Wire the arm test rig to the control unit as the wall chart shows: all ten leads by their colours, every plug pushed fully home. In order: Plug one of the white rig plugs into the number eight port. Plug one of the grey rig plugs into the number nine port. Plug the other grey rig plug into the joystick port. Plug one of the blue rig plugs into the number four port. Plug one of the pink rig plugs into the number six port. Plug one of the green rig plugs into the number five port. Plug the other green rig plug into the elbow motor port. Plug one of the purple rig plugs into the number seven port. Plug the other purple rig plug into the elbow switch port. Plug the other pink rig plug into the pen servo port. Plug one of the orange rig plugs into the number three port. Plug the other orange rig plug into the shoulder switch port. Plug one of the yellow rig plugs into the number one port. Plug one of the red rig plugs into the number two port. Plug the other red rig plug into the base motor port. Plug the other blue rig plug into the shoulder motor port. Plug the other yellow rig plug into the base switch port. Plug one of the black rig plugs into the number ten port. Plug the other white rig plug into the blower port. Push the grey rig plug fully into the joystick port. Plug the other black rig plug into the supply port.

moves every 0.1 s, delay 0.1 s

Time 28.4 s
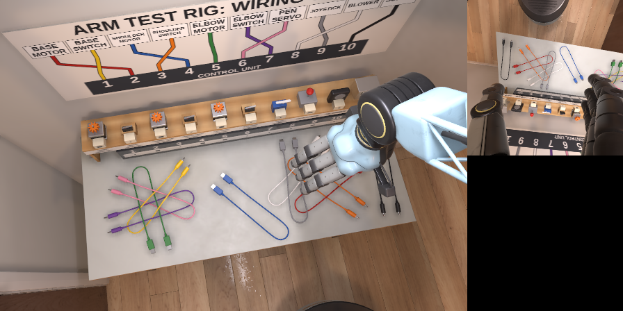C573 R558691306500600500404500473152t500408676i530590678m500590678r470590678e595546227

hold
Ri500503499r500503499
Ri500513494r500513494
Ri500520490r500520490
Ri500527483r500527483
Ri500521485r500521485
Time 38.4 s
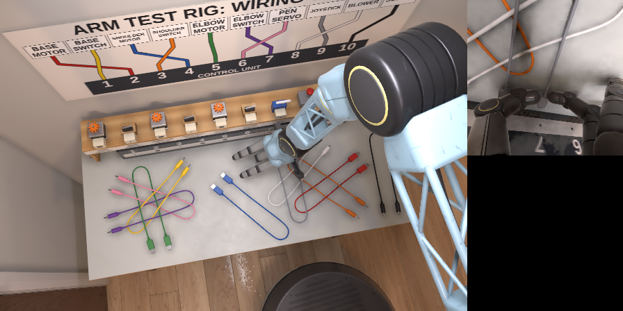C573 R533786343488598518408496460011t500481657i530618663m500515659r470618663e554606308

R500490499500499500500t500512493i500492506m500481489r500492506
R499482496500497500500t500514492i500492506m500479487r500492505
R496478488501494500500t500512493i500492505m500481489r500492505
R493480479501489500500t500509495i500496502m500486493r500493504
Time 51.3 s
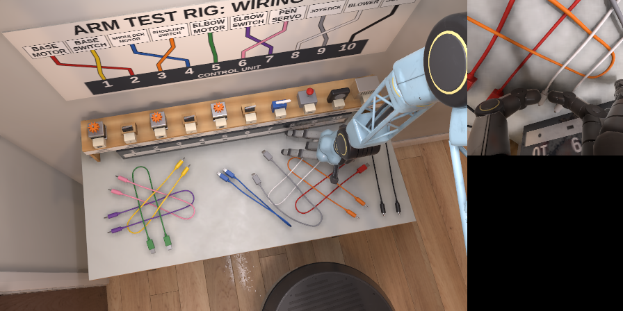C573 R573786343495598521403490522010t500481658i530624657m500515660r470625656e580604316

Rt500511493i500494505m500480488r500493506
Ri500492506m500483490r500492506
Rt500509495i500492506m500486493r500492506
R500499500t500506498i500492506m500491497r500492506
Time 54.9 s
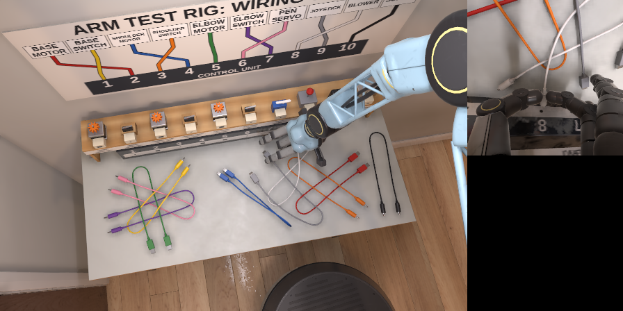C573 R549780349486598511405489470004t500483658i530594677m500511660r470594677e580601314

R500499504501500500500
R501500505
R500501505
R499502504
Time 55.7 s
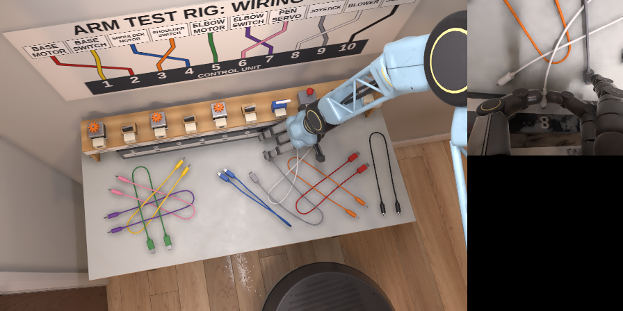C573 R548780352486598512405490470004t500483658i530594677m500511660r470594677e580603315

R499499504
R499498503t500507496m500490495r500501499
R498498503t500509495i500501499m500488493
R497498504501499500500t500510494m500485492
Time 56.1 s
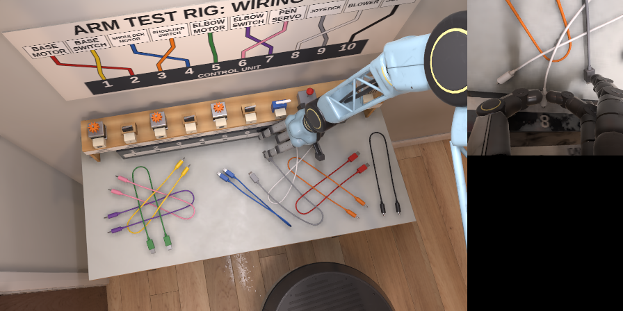C573 R548780353486598511405490470004t500483658i530594677m500511660r470594676e581603315

Rt500511493m500483490
R498498503t500513492m500481489
Rt500514491m500480487
hold
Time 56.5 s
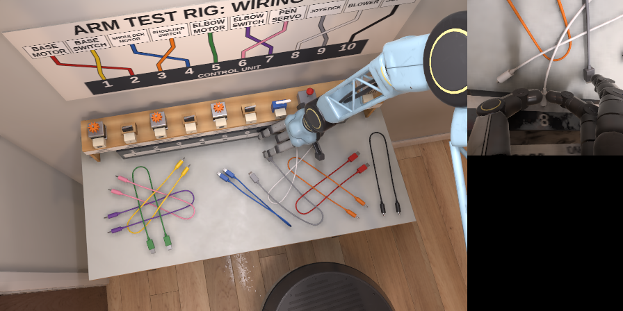C573 R548780353486598512405490469004t500483658i530595676m500511660r470594676e580603315

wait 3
R497498502
R496498502
R495498503
R495498504501499501500
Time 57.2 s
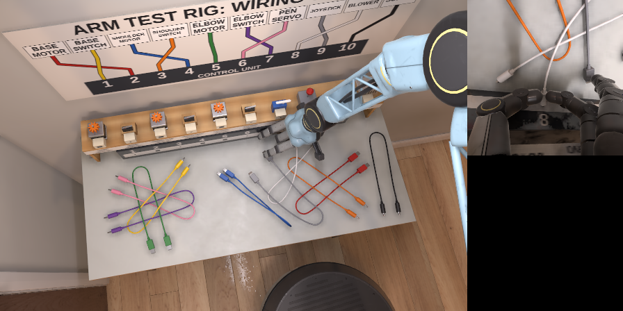C573 R548780353486598512405490469004t500483658i530595676m500511660r470594676e580603315

R495498505
R496498506
hold
hold
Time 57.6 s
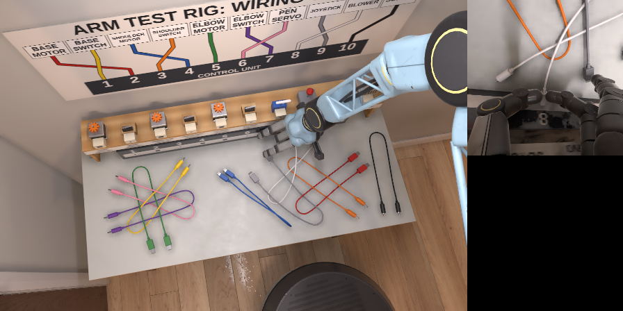C573 R547780354485598512405490469004t500483658i530595676m500511660r470594676e581603315

Rt500514491m500481488
R498499502t500507496m500490495
R500500499500501500500t500499500m500499500
R501501496m500501500
R502503492499502500500t500499500
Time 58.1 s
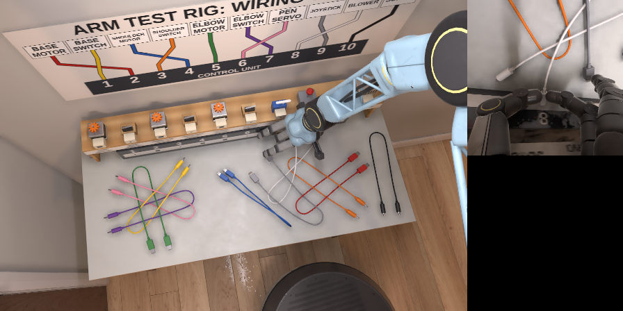C573 R547780354485598512405490469005t500483659i530595676m500511661r470594676e581603315

R503505490499503500500t500499500m500501500
R502505491499503499500t500498500i500502499m500502500r500502499
R500503495t500496500i500509496m500506500r500509496
R500501498500501500500t500498500i500513493r500516492
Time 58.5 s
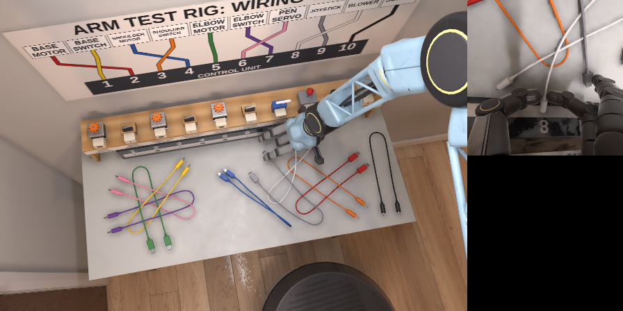C573 R548781350486598511404490473008t500481658i530596675m500512661r470595676e579603315

Ri500522486r500517490
Rt500504499i500522484m500497499r500521485
R500500500t500507499m500494499
Rt500506500i500507494
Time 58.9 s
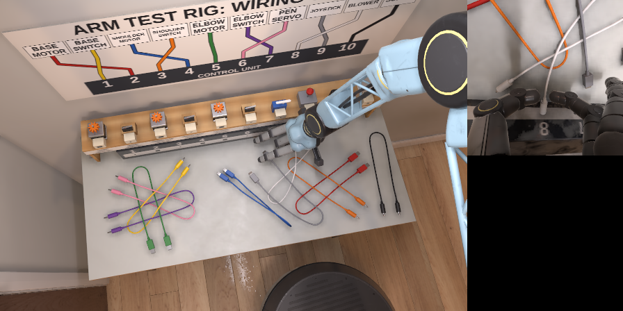C573 R548782350486598511404490473014t500480658i530618662m500517661r470615665e578603315

Rt500504500m500495500
Rt500503500m500495500
Rt500504500m500495500
Rt500499500m500499500
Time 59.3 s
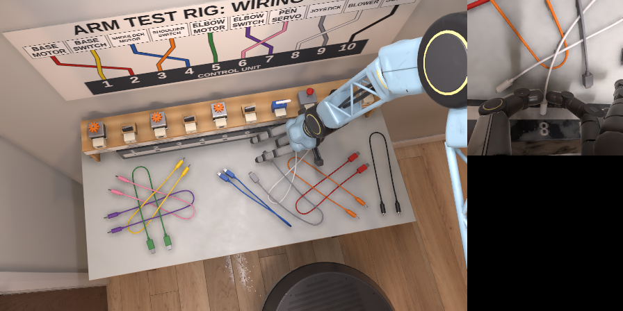C573 R548782350486598511404490473002t500485658i530625657m500511660r470624657e578603315

Rt500502499i500498502m500496498r500499501
Rt500503498i500494505m500494497r500493506
R499498502i500493506
R498496504i500492506r500492506
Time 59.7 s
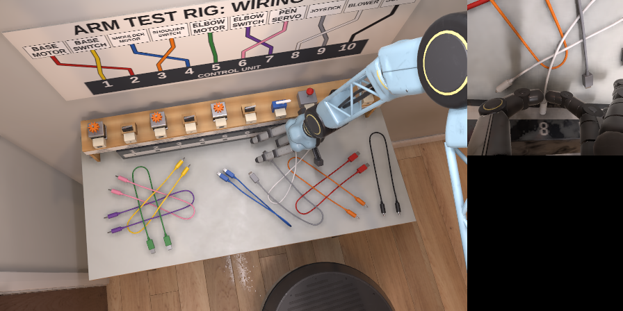C573 R548782350486598511404490473001t500486658i530623659m500510661r470622659e578603315

R498496507t500504498i500492506m500494497r500492506
R497498509i500492506r500492506
R497499511t500505497i500492505m500493496r500492505
R497499512i500492505m500492495r500492505
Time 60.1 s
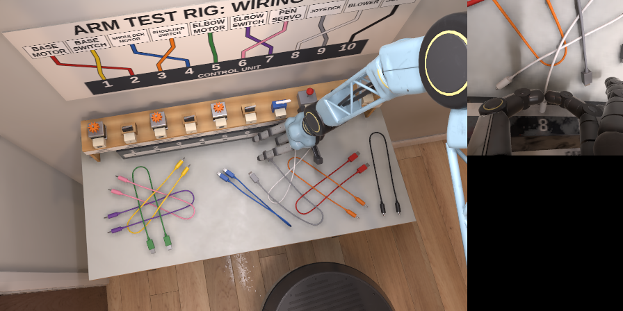C573 R548781351486598511404490473000t500486658i530613666m500509660r470612667e579603315

Ri500492505r500492505
Ri500492505r500492505
Ri500492504r500493503
R498498509i500493503r500496502
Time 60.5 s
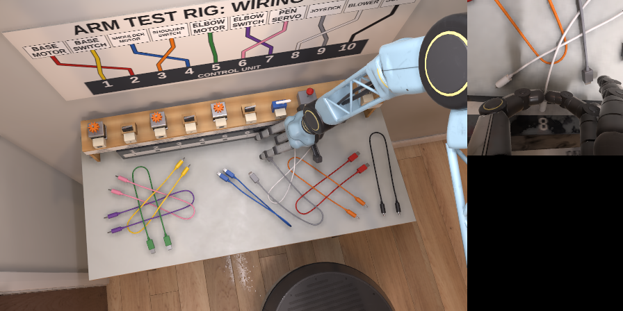C573 R548781352487598511404490474000t500486658i530603672m500510660r470602673e579603315

R498498508i500496502
R499498504t500501498i500506497m500496497r500507496
R501498499t500495500i500519489m500504499r500516490
R501498498500500500500t500491501i500521487m500510500r500516490
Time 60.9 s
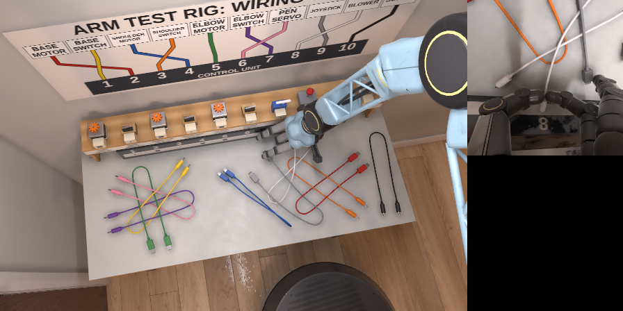C573 R548781352486598511404490474001t500486658i530598675m500510660r470600674e579603315

R501497497t500491501i500518487m500510500r500516489
R502491494t500495500i500512491r500513490
R504482491t500501500m500500501
R509474484499498499500t500499500m500502500
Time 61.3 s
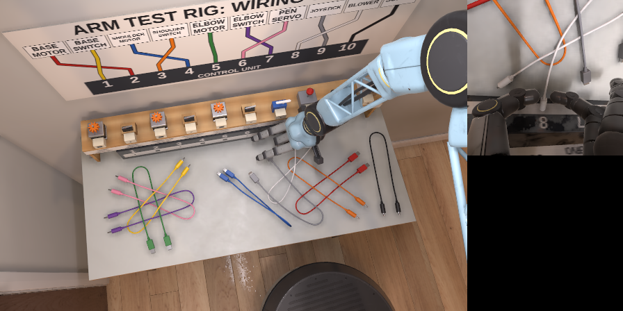C573 R548779350486598512404490474019t500478658i530622660m500520660r470620661e579601314

R515471479499496499500t500495500m500505500
R526474486498493499500t500494500m500506500
R535482497498492498500t500495500m500504500
R533503506498494499500
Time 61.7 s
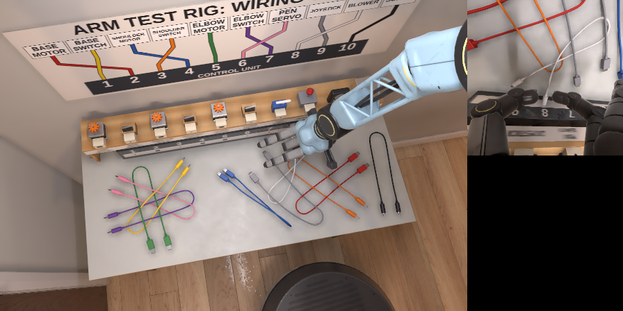C573 R555767343487599510406491468025t500475658i530625657m500524660r470624657e585589309

R522522510498496499500
R510529507
R503524503500499500500
R501513500
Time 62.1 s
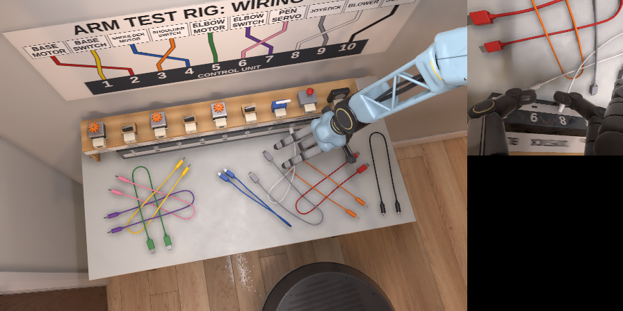C573 R565773346488599506408491462029t500473658i530625657m500525660r470624657e594595313

hold
hold
R499500499
hold
